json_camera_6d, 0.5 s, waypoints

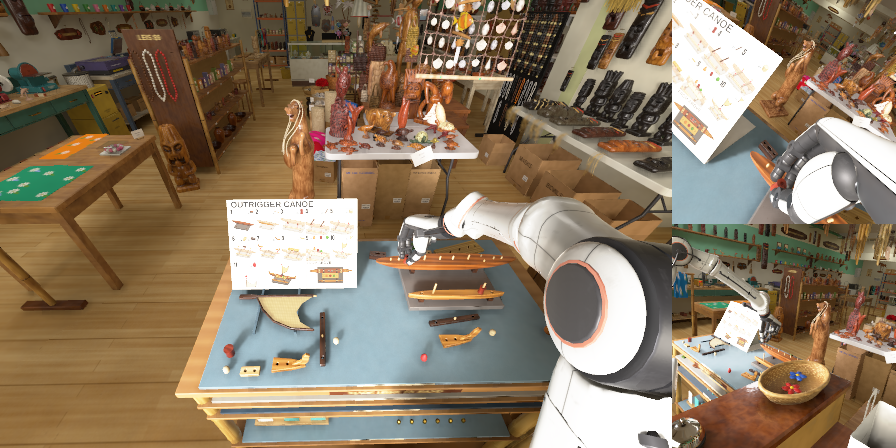R 224 101 840, -11 78 61, -23 -62 75, 5, tips 22 53 176, 34 80 178, 9 80 177, -14 60 80, -31 59 72. Base. Camera 758, 0 -78 -62
{"arm": {"position": [0.224, 0.101, 0.840], "rotation": [-0.968, 0.056, -0.246, -0.227, -0.617, 0.753], "gripper": 0.005, "thumb": [0.022, 0.053, 0.176], "index": [0.034, 0.080, 0.178], "middle": [0.009, 0.080, 0.177], "ring": [-0.014, 0.060, 0.080], "little": [-0.031, 0.059, 0.072]}, "base": [0.000, 0.000, 0.000]}

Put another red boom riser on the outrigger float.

{"arm": {"position": [0.304, 0.154, 0.797], "rotation": [-0.967, 0.056, -0.247, -0.230, -0.607, 0.761], "gripper": 0.000, "thumb": [0.023, 0.070, 0.170], "index": [0.032, 0.071, 0.174], "middle": [0.009, 0.072, 0.174], "ring": [-0.015, 0.060, 0.080], "little": [-0.031, 0.059, 0.072]}, "base": [0.000, 0.000, 0.000]}
